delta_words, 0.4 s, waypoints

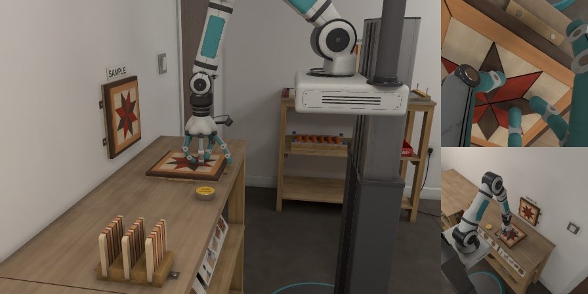R -65 419 1215, -1 100 0, -56 -1 -83, 42, tips 0 -31 147, 93 -30 143, 17 23 147, -16 23 147, -102 -33 138. Base. Camera 465, 0 30 95, 100 0 0

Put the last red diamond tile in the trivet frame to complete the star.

R up 18 away 1 close 1t500502500i518494488m500500500r500500500l490497492 B500500500
